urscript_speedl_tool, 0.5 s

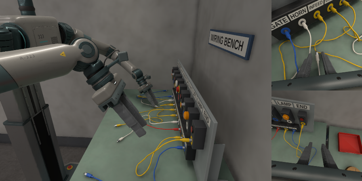R 6 286 406, 57 82 -6, -11 0 -99, 35. L 126 578 1120, 49 81 -32, -55 0 -84, 34. Base. Camera 607, -1 38 92, 100 3 0

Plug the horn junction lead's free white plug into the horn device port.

speedl(in_tool([0.000, 0.000, 0.000, 0.00, 0.00, 0.00]), a=5) # right
rq_move(186) # right
speedl(in_tool([-0.008, 0.001, 0.011, 0.00, 0.00, 0.00]), a=5) # left
rq_move(187) # left
set_base([0.000, 0.000, 0.000])
